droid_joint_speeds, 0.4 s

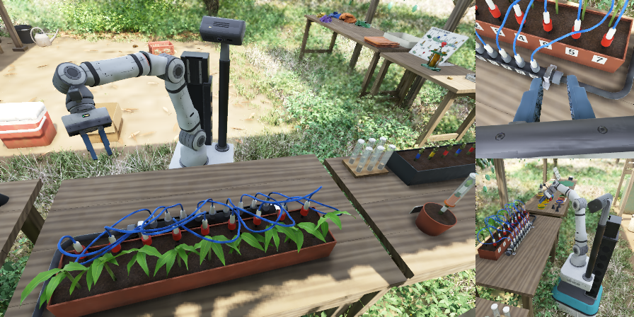R joints 33 10 76 42 79 -74, 581 -157 272, 56 43 -71, 62 -78 1, 28. Torso joints 186. Base. Camera 1111 208 726, -77 3 -64, -2 100 6

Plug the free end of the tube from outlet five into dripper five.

[-0.04, -0.05, 0.07, 0.00, -0.04, 0.01, 0.75, 0.000, 0.000, 0.000, 0.000]
